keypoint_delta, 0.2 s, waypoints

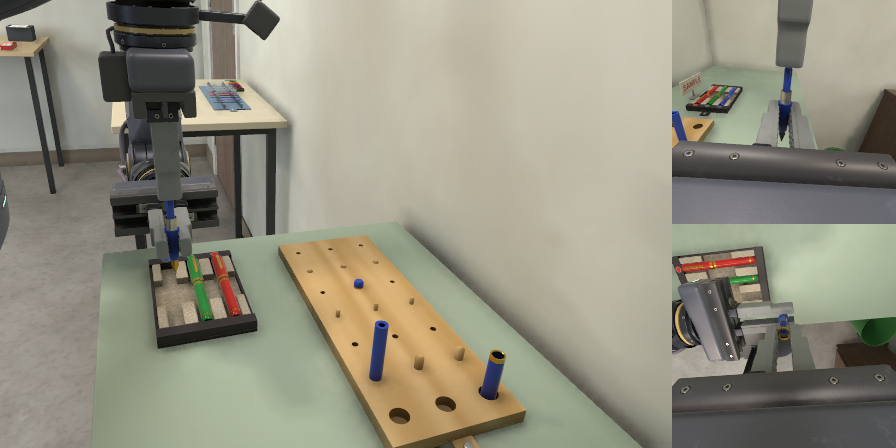R -144 175 439, 0 100 0, 35 0 -94, 13. L -144 238 438, 36 0 -93, -93 1 -36, 10. Base. Camera 374, 3 43 90, 100 -6 0

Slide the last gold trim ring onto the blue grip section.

R500508500504500488495500513 L500500500509500504491500497 B500500500
